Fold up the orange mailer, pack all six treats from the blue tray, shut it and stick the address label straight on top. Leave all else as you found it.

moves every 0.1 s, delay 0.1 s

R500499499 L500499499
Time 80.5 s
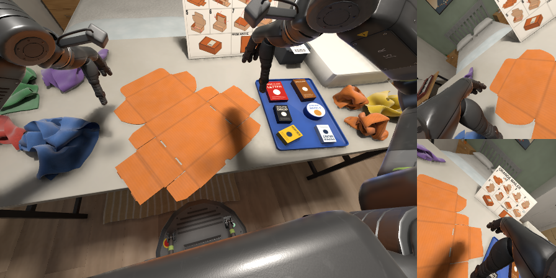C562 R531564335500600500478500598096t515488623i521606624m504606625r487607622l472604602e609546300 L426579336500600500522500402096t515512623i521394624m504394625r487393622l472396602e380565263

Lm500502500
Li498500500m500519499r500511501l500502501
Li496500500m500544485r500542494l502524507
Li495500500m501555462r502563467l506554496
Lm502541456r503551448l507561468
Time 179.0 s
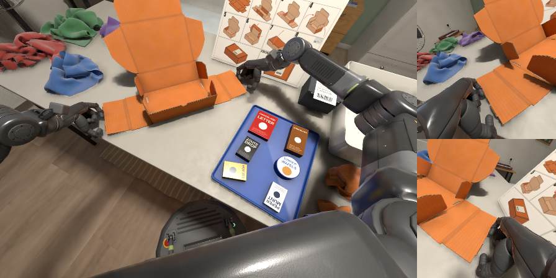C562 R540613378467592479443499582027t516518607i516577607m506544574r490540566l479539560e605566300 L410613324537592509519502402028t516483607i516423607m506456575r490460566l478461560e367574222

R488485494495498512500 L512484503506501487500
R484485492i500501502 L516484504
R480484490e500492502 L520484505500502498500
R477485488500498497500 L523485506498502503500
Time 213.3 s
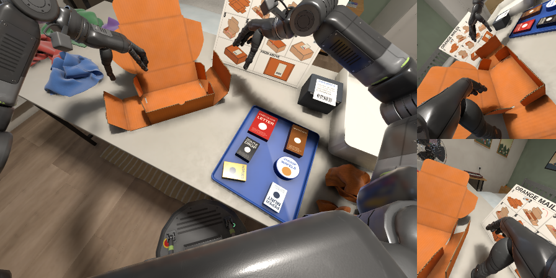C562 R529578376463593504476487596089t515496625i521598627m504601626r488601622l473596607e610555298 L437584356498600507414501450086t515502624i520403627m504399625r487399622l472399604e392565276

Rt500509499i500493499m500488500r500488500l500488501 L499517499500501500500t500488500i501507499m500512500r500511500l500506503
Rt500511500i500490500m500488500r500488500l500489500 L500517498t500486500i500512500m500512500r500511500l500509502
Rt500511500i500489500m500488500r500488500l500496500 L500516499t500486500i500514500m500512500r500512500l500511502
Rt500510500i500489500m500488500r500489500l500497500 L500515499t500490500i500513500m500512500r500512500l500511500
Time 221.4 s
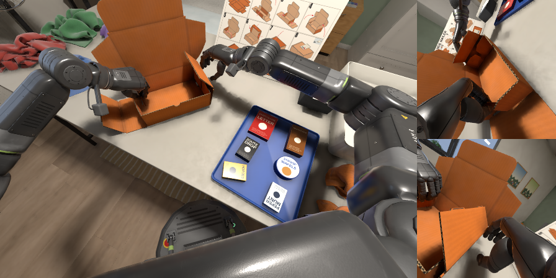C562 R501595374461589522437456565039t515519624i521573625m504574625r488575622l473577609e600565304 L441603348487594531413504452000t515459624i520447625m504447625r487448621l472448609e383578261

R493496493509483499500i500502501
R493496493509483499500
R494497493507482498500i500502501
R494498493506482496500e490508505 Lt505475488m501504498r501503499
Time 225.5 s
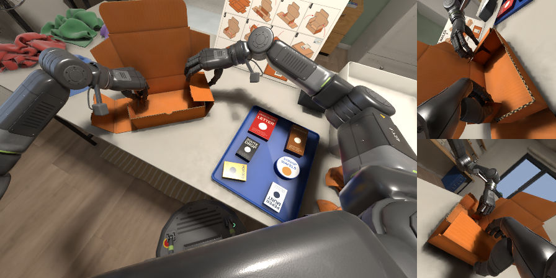C562 R494595360455588514411457485071t515504624i521590625m504589625r488590621l472592608e592570308 L440603348487594531413504451000t517461624i526448625m504449624r488451620l473448609e384578261

Li493512494m500506496r500503498
hold
Li494514493r501504498
Li497518491r501504498
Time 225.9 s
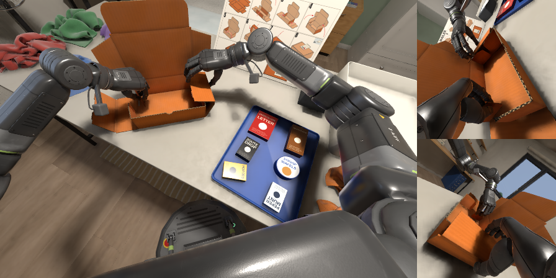C562 R493595360455588514411457485070t515504624i521589626m504589625r488590621l472592608e592570308 L441603348487594531413504452000t515460624i523447625m504449624r488450621l473448609e384578261

hold
hold
Lt501476489i500520490r500503498
R499499498t500507500i500501499m500495500r500495500l500493501
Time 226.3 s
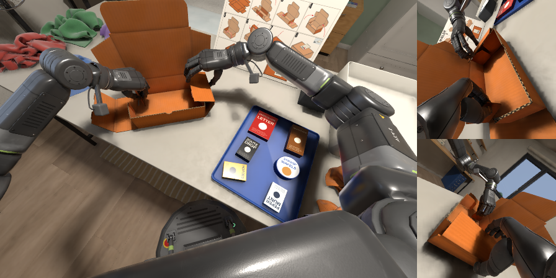C562 R493595360455588514411457485070t515504624i521589626m504589625r488590621l472592608e592570308 L441603348487594531413504452000t514460624i518447625m503448623r488450620l473448609e384578261

R498498498501501500500
R496496498501502499500t500501500m500495500r500495500l500494500 Li498518491
R495496498501502498500t501507501i500496501m500498500r500497500l500499500
R494496498501501498500t501520500i500490501m500495500l500501500
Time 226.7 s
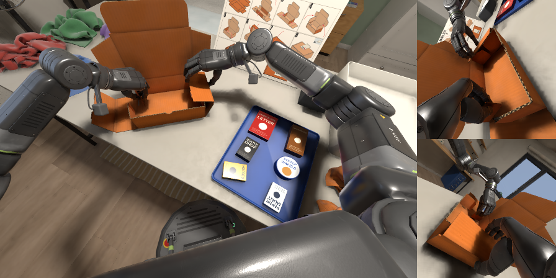C562 R493595360456589515410458486069t515506624i521590625m504588625r488585621l472584609e592570308 L440603348487594531413504452000t515460624i522448625m503449623r487450620l473448609e384578261

R494497497501500499500t502533496i499484500m500492499 Li496516492
R494497498502500499500t502531494i499484499m500492499
R495497498t502530493i499478498m500492499r500499500l500499500
R496497498501501499500t502520494i500485497m500489499r500493500l500493500
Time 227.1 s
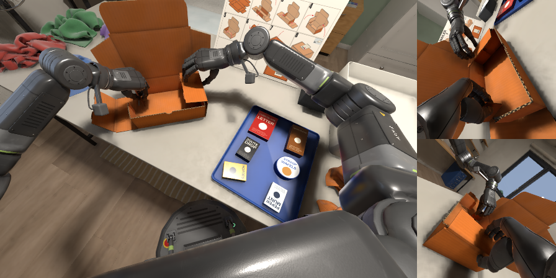C562 R491594359458589516409460486050t515518624i521585626m504582625r488583621l472585609e591568309 L440603348487594531413504451000t515461624i523448625m503449623r488450620l473448609e384578261

R496498498501500499500t500509498i500492499r500488500l500488500
R497499498501500499500t500501500i501499500m500495500r500488500l500488500 Li496517492r500499501
Rt499495502i501504501m500501501
hold
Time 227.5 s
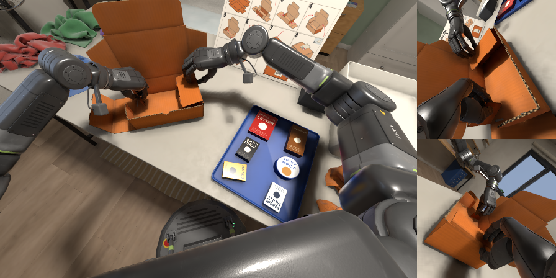C562 R490593360459590518409462486022t516532622i520568624m504570624r488572622l472574609e591568309 L440603348487594531413504451000t516461624i523448625m504450623r488452619l473448609e383578261

Rt500500501i500502501m500500501r500497500l500497500
Rt500501500i500499500
Rt500501500i500499500
Rt499500500
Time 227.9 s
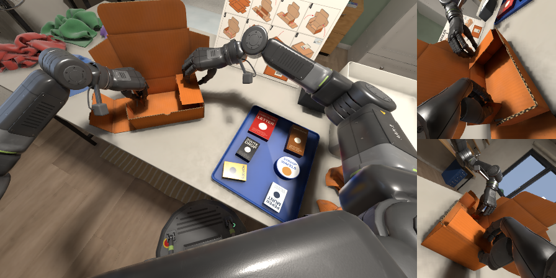C562 R490593359460590518409462486030t515526624i521571625m504571625r488567621l472569609e591567309 L440603348487594531413504451000t516461624i524448625m504450623r488451620l473448609e383578261

R499500499500500499500t499500500i500501500
R497501498500501494500t500499500m500501500r500501500l501502500
R495503497501501487500t500497500i500502500m500502500r500505500l501505500
R494504496502501483500t500495500i500502500m500503500r500507500l500507500 Li495518491
R494507495503501482500
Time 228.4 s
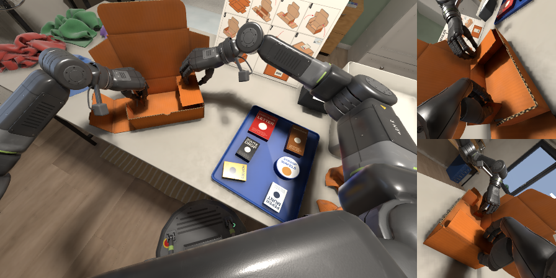C562 R489594359470594519405473487035t514522624i521572625m504572625r488570622l473572609e589565311 L440603348487594531413504451000t516461624i524448625m504450623r488451620l473448609e383578261

R496509495503500482500t501497500i500502501e484480510
R498510496503500484500m500501500
R499511497503500489500 Li499520490m501506497
R500514497501499495500
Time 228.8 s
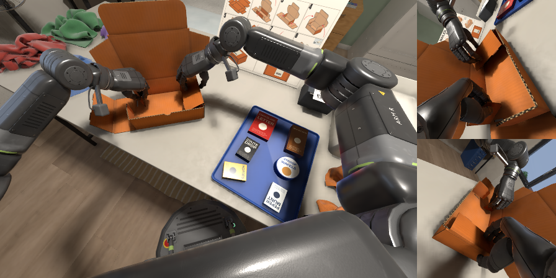C562 R488599358493597523401496486041t515519624i521575626m504574625r488574622l472576609e583557315 L441603348487594531413504451000t515461624i521447625m504450623r488451620l473448609e384578261

R501515498t500501500
R502514498500499500500i500499500
R501509498
Ri501498499
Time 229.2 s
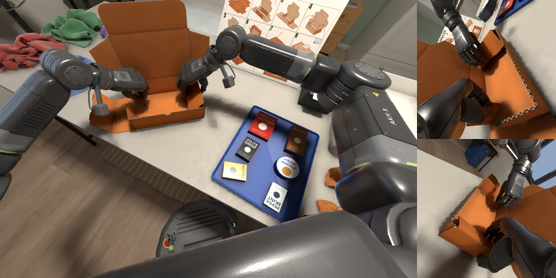C562 R488604357495597523401498485041t515519624i521575626m504574625r488574622l472576609e582559315 L441603348487594531413504451000t515460624i519447625m504449623r488451620l473448609e384578261

hold
Rt500501500
hold
R501500500i500501500m500495500r500495500l500495500
R502500500500499500500
R503500500t500504500i499499500m500499500
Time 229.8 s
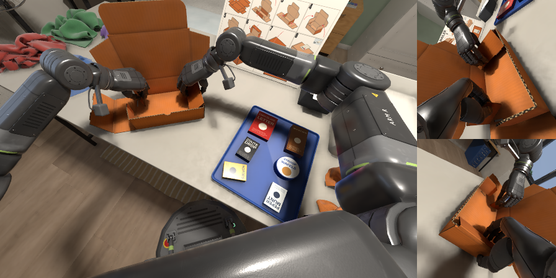C562 R488605357495597524401498485041t515519624i522575625m504574625r488573622l472575609e582559315 L441603348487594531413504452000t515460624i519447625m504449623r488451620l473448609e384578261

R504500500t500508499i499497500m500499499
R504500499500499500500t500508499i500496500
R504500499i500495500m500496499r500499500
R503500500t501506499i500494499m500495499l501499500
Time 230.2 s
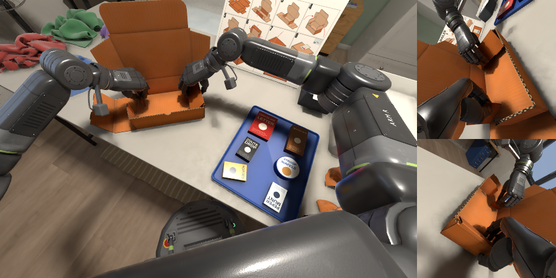C562 R489605357494597524401498484037t515523624i521575625m504574625r488570622l472571609e583560315 L441603348487594531413504452000t514461624i519448625m504449623r488450620l473448609e384578261

R503500500t501507499i500493499m500495499r500498500
R504501500500499499500t501508499i500493499m500495499l500498500
R504501499t501509498i500493499m500495499
R504501499t501510498i500492499m500494499r500498500 Li500519490m501508495r501503499
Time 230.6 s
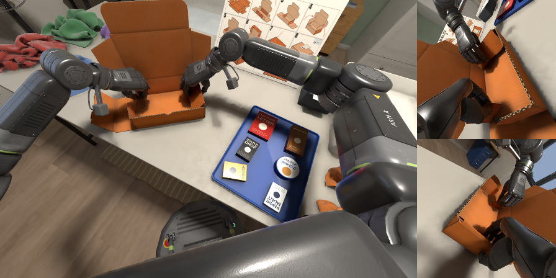C562 R490606357495597524402499483032t515525624i521573625m504572625r488568622l473570609e583560315 L441603348487594531413504452000t514461624i519448625m504449623r488450621l473448609e384578261

R504501499500499500500t501510498i500491499m501494499r500497500l500499500
Rt501510498i500490498m501493498r500497499
Rt501512497i499489497r500496499l500498500 Lt502475489i499517491m501507496
Rt501513497m500493498
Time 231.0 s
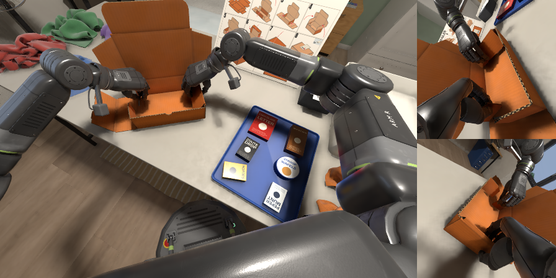C562 R491606357494597523402499482028t515528623i521571625m504570625r488567622l472569609e584560314 L441603348487594531413504452000t514461624i521449625m504449623r488450621l473448609e384578261

Rt501514497i499489498
R501501500t502515496
Rt502516495i500489497m500493498r500497499l501499500
Rt502517495i500488497m500492498l501498500
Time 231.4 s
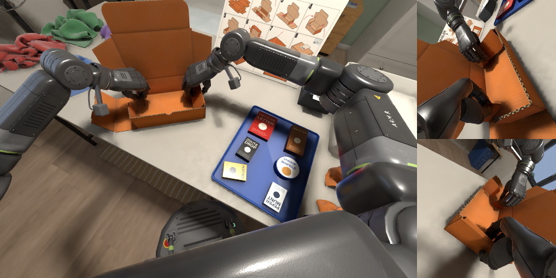C562 R491606357494597523402499481025t515529623i520569625m504568625r488566621l472567609e584560315 L441603348487594531413504452000t514461624i519449624m505449623r488450621l473448609e384578261

Rt502518495i500487497
hold
Rt503520493i500486496m500492497r500497499
Rt503521493i500485496m500491497l500499500
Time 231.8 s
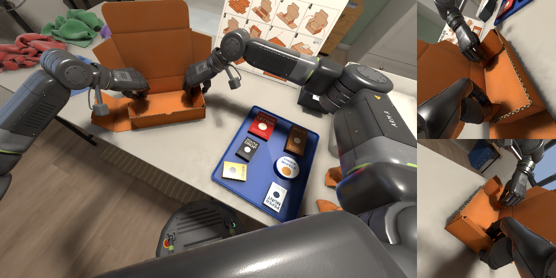C562 R491606357495597523402499481023t515530623i521568625m504567625r487565621l473565609e584560315 L441603348487594531413504452000t514461624i519449624m505449623r488450621l473448609e384578261

Rt503522492
Rt502516495i499489497m501493498
Rt501512497i499491498m501495499
Rt501509498i499493498m500496499r501499500 Lt503475489i501518491r500504498
